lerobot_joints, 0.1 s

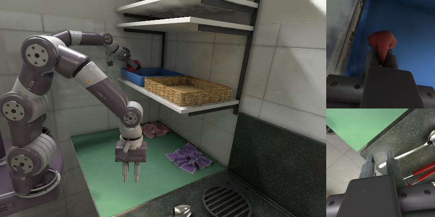R joints 30 1 15 117 -1 47 -90, 322 -339 982, 0 -1 -100, 88 -48 0, 24. L joints 9 15 -5 79 7 41 -9, 601 255 1263, 77 4 -63, 5 -100 0, 13. Torso joints 639. Base. Camera 100 -836 1415, 53 79 -33, 84 -54 6
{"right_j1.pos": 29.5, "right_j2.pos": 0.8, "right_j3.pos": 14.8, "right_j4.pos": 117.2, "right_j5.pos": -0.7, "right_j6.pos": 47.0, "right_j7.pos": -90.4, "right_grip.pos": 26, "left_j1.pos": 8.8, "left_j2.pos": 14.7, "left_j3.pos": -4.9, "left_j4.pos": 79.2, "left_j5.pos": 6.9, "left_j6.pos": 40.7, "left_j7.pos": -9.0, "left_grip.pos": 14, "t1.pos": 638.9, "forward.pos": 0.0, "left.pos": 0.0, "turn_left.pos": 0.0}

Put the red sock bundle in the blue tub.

{"right_j1.pos": 29.5, "right_j2.pos": 0.9, "right_j3.pos": 14.8, "right_j4.pos": 117.1, "right_j5.pos": -0.7, "right_j6.pos": 47.1, "right_j7.pos": -90.3, "right_grip.pos": 26, "left_j1.pos": 8.3, "left_j2.pos": 15.8, "left_j3.pos": -3.2, "left_j4.pos": 80.6, "left_j5.pos": 5.8, "left_j6.pos": 38.0, "left_j7.pos": -7.9, "left_grip.pos": 9, "t1.pos": 638.9, "forward.pos": 0.1, "left.pos": -0.1, "turn_left.pos": 0.0}
